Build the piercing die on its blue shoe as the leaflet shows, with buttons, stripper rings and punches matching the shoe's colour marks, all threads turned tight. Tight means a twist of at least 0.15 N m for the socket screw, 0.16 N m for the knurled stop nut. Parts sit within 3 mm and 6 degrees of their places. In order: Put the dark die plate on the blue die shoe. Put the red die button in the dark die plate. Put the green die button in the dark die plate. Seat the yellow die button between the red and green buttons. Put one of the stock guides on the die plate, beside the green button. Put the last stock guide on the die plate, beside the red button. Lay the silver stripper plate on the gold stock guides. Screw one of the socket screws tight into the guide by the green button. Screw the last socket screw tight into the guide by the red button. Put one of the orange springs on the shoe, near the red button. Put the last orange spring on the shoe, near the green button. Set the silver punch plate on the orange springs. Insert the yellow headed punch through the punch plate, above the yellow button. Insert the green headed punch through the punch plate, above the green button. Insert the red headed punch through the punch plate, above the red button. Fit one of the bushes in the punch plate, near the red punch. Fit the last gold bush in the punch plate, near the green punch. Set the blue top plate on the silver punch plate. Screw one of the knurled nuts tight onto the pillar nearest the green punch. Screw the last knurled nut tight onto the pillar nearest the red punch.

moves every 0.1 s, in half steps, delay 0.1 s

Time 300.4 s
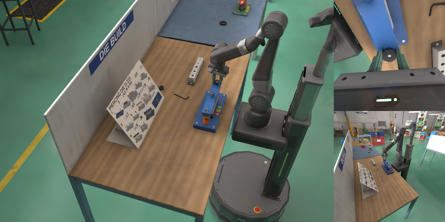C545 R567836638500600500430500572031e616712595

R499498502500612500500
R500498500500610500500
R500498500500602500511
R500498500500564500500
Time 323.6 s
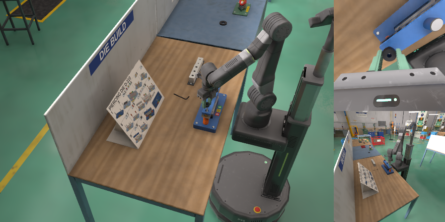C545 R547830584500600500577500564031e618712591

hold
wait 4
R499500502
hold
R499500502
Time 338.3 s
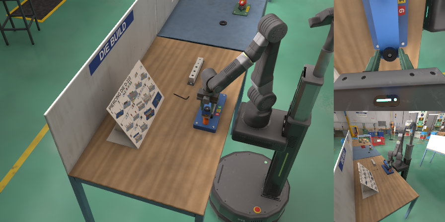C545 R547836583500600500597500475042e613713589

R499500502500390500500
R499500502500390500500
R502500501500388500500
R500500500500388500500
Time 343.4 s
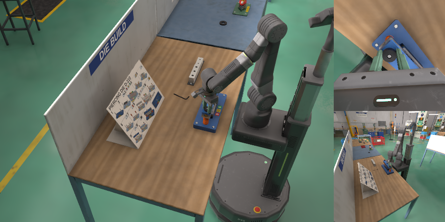C545 R547837583501600500447500585040e612713589

R500498500500492500500
R500500500500454500500
R502500501500412500500
R502500501500392500500
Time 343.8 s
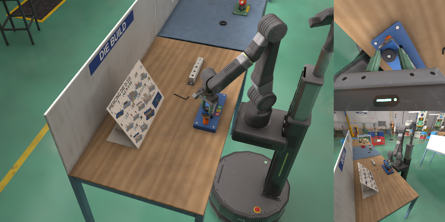C545 R547836583501600500429500570042e612713589

R500500500500390500500
R500500500500390500500
R500500500500390500500
R502498501498388499500
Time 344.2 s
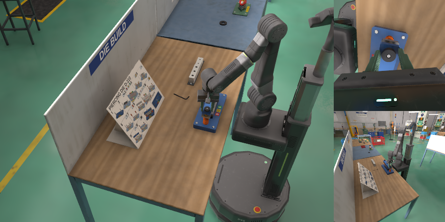C545 R547836583500600501401500484042e612713589

R502498501498388499500
R499500502500390500500
R500500500500390500500
R500500500500390500500
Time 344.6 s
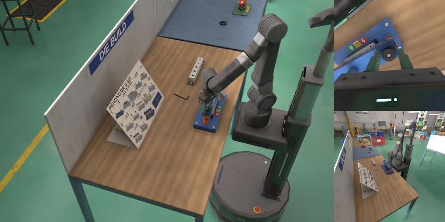C545 R547836583500600500438500422042e613713589

R502500501500390500500
R502500501500390500500
R500498500500390500500
R500500500500390500500
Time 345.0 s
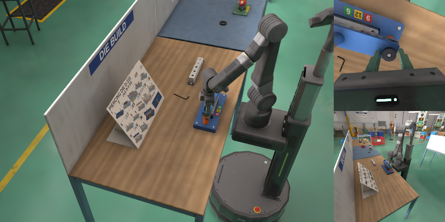C545 R547836583500600500526500403042e613713590

R500500500500388500500
R501500503501388498500
R501500503501390498500
R500500500500390500500
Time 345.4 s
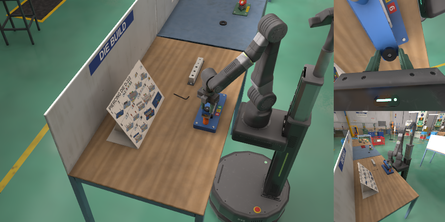C545 R547836583500600500584500446042e612713589

R500498500500390500500
R500498500500390500500
R500500500500390500500
R500500500500390500500
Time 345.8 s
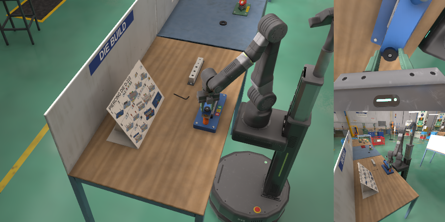C545 R547836583500600501597500526042e612713589

R502500501498388499500
R502500501498388499500
R499500502500390500500
R500500500500390500500
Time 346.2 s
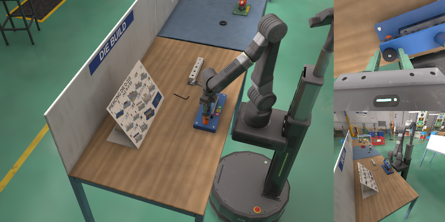C545 R547836583500600500535500594042e612713589

R500500500500398500500
R502498501500436500500
hold
R500500500500496500500
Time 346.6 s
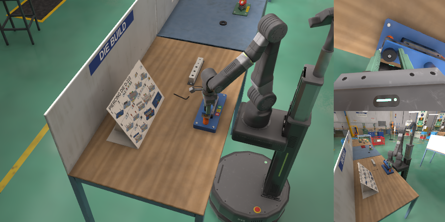C545 R547836583500600501487499599042e612713589

R500500500500500500460
R499500502500500500460
R499500502500500500460
R500500500
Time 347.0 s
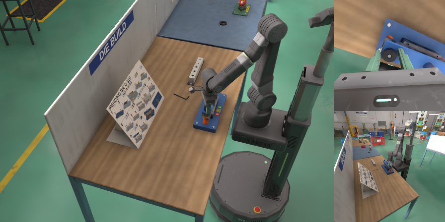C545 R547836583500600501486499599042e612713589

R502500501500502500464
hold
hold
hold
R502500501500546500500
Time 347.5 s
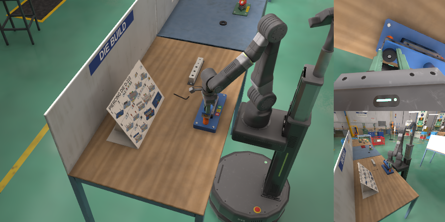C545 R547836583500600501487499599031e612713589

R502500501500592500500
R502500501499608502500
R501498498499610502500
R501498498500612500500
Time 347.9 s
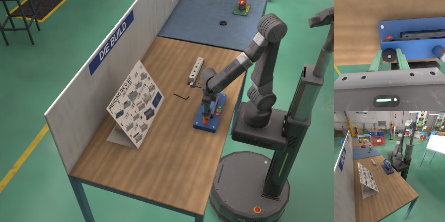C545 R547836584500600500540500592031e612713589

R501498498500612500500
R501498498500610500500
R499498497500610500500
R499498497500610500500
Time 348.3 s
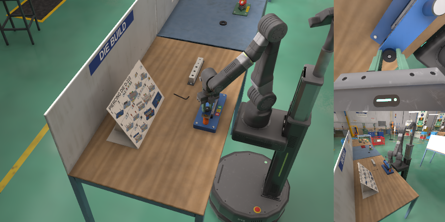C545 R547836584500600501595500531031e613713589

R498498496499610502500
R498498496499612502500
R498498496499612502500
R497498498499610502500
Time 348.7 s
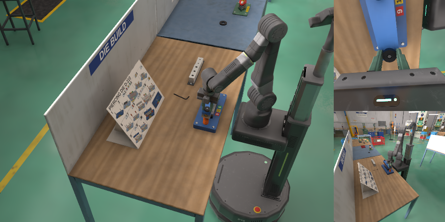C545 R548837584501600500587500450031e612713589

R495498497501610503500
R495498497502610501500
R494498499499610502500
R494498499501612503500
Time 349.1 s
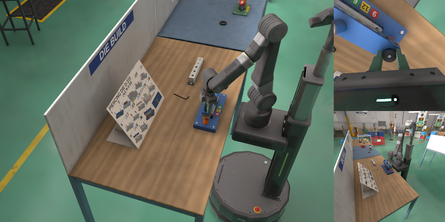C545 R548837584501600501522500402031e612713589

R496498500501612503500
R496498500501610503500
R495498502502610501500
R495498502502610501500
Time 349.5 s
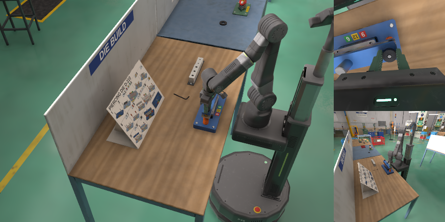C545 R548837583501600500442500419031e612713589

R496498502502610501500
R496496502502610501500
R496496502502612501500
R498496503502612501500
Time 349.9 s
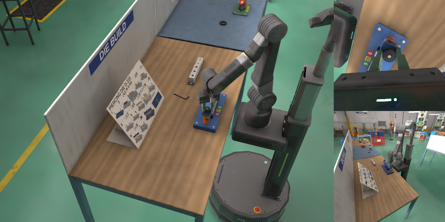C545 R548837583501600500400501499031e612713589

R498496503502610501500
R498496503502610501500
R499496502502604501511
R499496502502564501500
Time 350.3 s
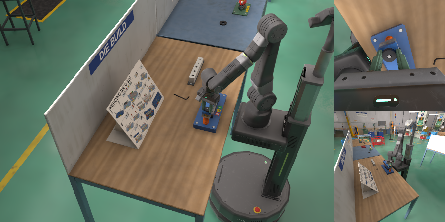C545 R547837583501600500425500566031e612713589

R499496502502522501500
hold
R502500501500492500500
R502500501500456500500
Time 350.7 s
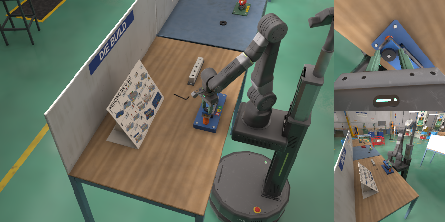C545 R547836583500600501447500585042e612713589

R500500500500418500500
R500500500500400500500
R500500500498398499500
R502500501498396499500
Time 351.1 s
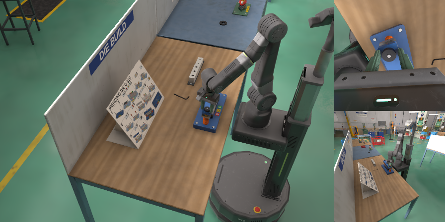C545 R547836583500600501412500548042e612713589

R501500503500396500500
R500498500500398500500
R500498500500398500500
R500500500500396500500
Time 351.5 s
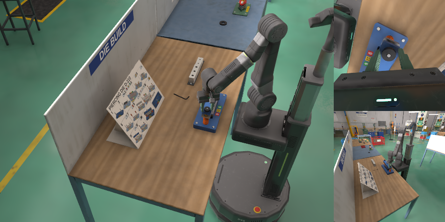C545 R547836583500600500407500463042e613713589

R502500501500396500500
R502500501500396500500
R500500500500398500500
R500500500501398498500
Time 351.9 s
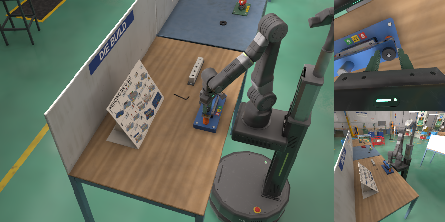C545 R547836583500600500452500412042e613713590

R500500500501396498500
R499500502500396500500
R501498503500398500500
R502498501500398500500
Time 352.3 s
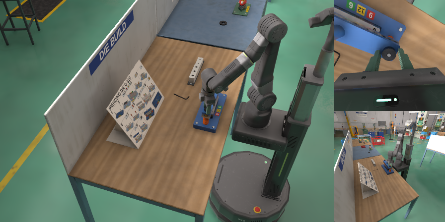C545 R547836583500600500527500404042e612713589

R500500500500396500500
R500500500500396500500
R500500500501396498500
R502500501501398498500
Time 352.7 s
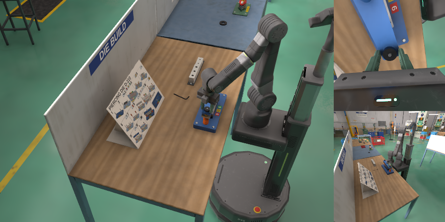C545 R547836583500600500587500451042e613713589

R500500500500398500500
R500498500498396499500
R502498501498404499500
R501500503500440500500
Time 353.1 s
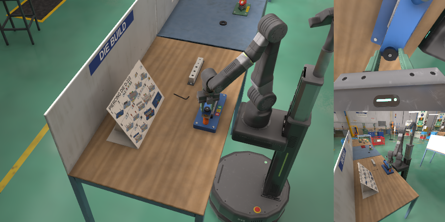C545 R547836583500600500596499527042e612713589

hold
R500500500
R500500500500500500460
R500500500500500500460
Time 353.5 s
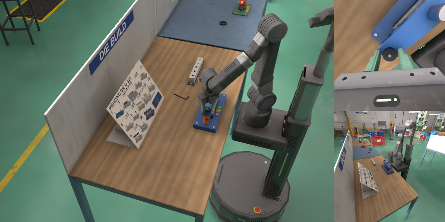C545 R547836583500600501586499551042e612713589

R500500500500500500460
hold
R500500500500500500464
hold
R498498499499508502500
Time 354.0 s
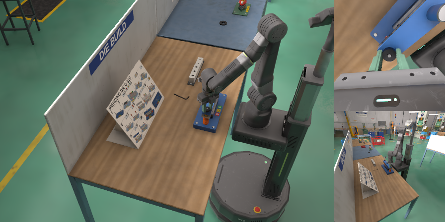C545 R547836584501600501586499551031e612713589

R498498499499546502500
R498498499499586502500
R498498499499604502500
R498498499499610502500
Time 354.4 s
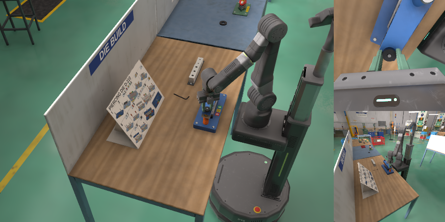C545 R548836584501600500600499501031e612713589

R498498499502610501500
R498498499502610501500
R498498499499610502500
R498498499499610502500
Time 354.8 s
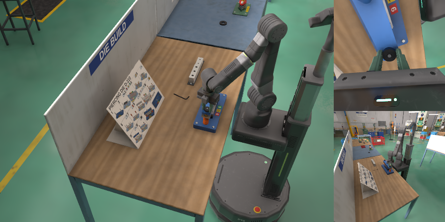C545 R548836583501600501576500435031e612713589

R498498499501610503500
R497498501501608503500
R497498501502608501500
R497498501502610501500
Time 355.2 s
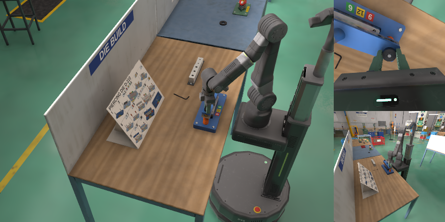C545 R548837583501600500504500400031e612713589

R497498501502610501500
R497498501502610501500
R497498501502610501500
R497498501502610501500
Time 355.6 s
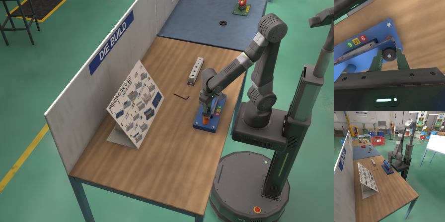C545 R547837583501600500423500436031e612713589

R498498499502610501500
R498498499499610502500
R498498499499612502500
R498498499500604500500
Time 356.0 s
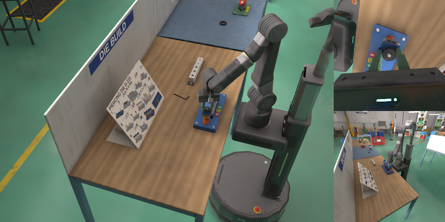C545 R548836583500600500400500502031e613713589

R497500501500566500500
R497500501500526500500
hold
hold
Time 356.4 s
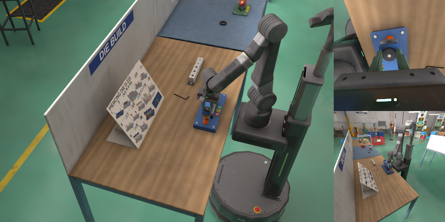C545 R547836583501600500408500539031e612713589

R497500501500504500513
hold
hold
hold
R502496501
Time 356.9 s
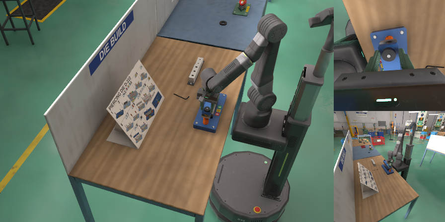C545 R547836583501600500408500540044e612713589

R502474501
R502450504499500502526
R510434524
R517428547
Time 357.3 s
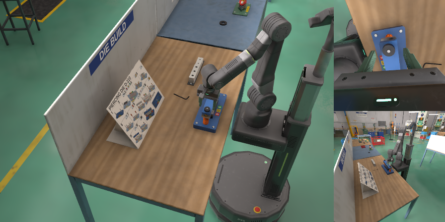C545 R547829584500600500409500540070e617712591

R524428567
R528434576
R527440575
R517460551
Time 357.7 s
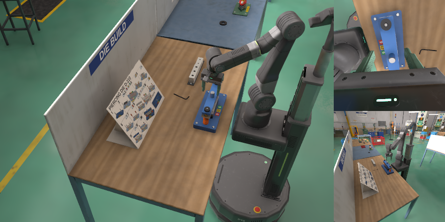C545 R553812601499600499409500541070e637713594

R507484520
hold
hold
hold
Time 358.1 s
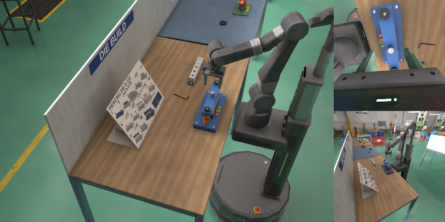C545 R554810603500600500409500540070e638714594

hold
hold
hold
hold
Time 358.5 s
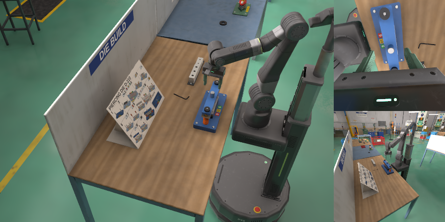C545 R554810603500600500409500541070e638714594

hold
hold
hold
hold
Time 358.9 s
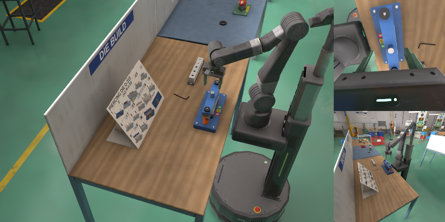C545 R554810603500600500409500541070e638714594

done
